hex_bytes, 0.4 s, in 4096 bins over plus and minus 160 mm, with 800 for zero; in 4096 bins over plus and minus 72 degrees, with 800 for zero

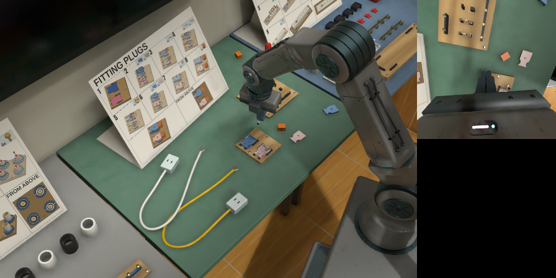R 130 1105 1033, 9 98 17, 88 0 -48, 0. Base. Camera 1932, -2 76 65, 100 2 0

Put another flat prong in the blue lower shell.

64085689D7BD7FE953FFF800800800
